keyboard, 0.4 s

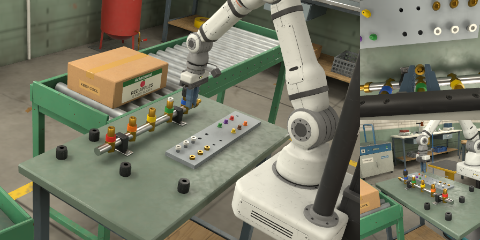R 130 735 1602, 0 100 -1, -59 0 -81, 18. Base. Camera 866, 6 45 89, 99 -12 0

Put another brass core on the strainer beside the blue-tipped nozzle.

> a59 r12 w49 x6
